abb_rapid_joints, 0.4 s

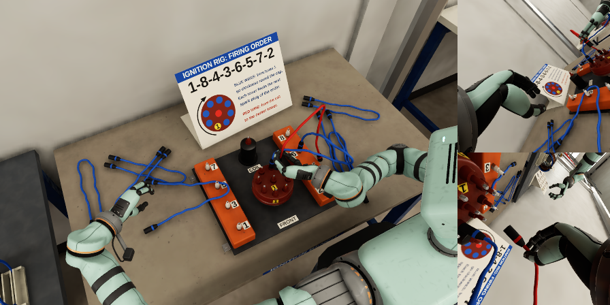R joints 56 14 -64 124 4 -93 15, 432 97 250, 98 -11 -17, 14 98 15, 4, tips 15 33 104, 21 49 105, 6 48 105. L joints 13 79 7 72 -59 84 83, 471 487 257, 36 -48 -80, -51 61 -60, 22, tips 12 -22 104, 20 -56 105, 6 -57 105. Torso joints 259. Base. Camera 5 449 1052, 52 -23 -83, -44 -90 -3
T_ROB_R: MoveAbsJ [55.8,14.3,-64.0,124.2,4.3,-93.4,14.7], vmax, fine, tool0;
T_ROB_R: g_MoveTo 3.9;
T_ROB_R: Set_thumb [14.6,32.5,103.7];
T_ROB_R: Set_index [20.5,49.5,105.2];
T_ROB_R: Set_middle [5.5,48.5,105.1];
T_ROB_L: MoveAbsJ [12.6,79.1,7.3,72.0,-59.3,84.3,82.9], vmax, fine, tool0;
T_ROB_L: g_MoveTo 22.2;
T_ROB_L: Set_thumb [12.3,-21.7,104.1];
T_ROB_L: Set_index [20.0,-56.2,105.3];
T_ROB_L: Set_middle [5.7,-56.7,105.4];
Set_torso [259.0];
Set_base [0.0,0.0,0.0];

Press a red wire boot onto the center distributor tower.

T_ROB_R: MoveAbsJ [56.6,7.3,-70.4,114.4,-0.6,-102.4,11.3], vmax, fine, tool0;
T_ROB_R: g_MoveTo 0.0;
T_ROB_R: Set_thumb [14.5,49.5,96.7];
T_ROB_R: Set_index [18.3,40.3,102.0];
T_ROB_R: Set_middle [4.8,40.4,101.0];
T_ROB_L: MoveAbsJ [12.5,79.2,7.4,72.1,-59.3,84.2,83.0], vmax, fine, tool0;
T_ROB_L: g_MoveTo 22.1;
T_ROB_L: Set_thumb [12.1,-21.5,104.1];
T_ROB_L: Set_index [19.9,-56.9,104.7];
T_ROB_L: Set_middle [5.8,-56.9,104.7];
